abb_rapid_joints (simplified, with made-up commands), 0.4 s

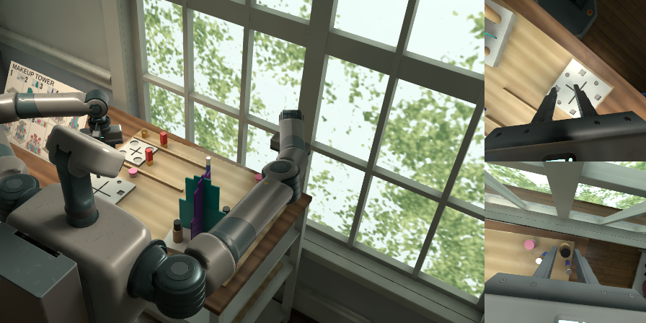R joints 90 8 -101 35 -86 74 -152, 861 -142 98, 17 0 -99, 0 -100 0, 43. L joints 90 67 -90 119 95 -89 -83, 488 359 138, -7 -7 -99, -70 71 0, 44. Torso joints 646. Base. Camera -521 -687 1372, 68 36 -64, 50 -86 5
T_ROB_R: MoveAbsJ [89.5,7.8,-101.1,35.2,-85.7,74.3,-152.5], v10, fine, tool0;
T_ROB_R: g_MoveTo 43.1;
T_ROB_L: MoveAbsJ [89.7,67.0,-90.2,118.9,95.2,-88.7,-83.4], v10, fine, tool0;
T_ROB_L: g_MoveTo 43.6;
Set_torso [646.2];
Set_base [0.0,0.0,0.0];

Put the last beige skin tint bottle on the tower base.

T_ROB_R: MoveAbsJ [89.3,8.0,-101.1,35.5,-86.0,73.6,-152.7], v10, fine, tool0;
Set_base [-0.2,-0.1,0.0];
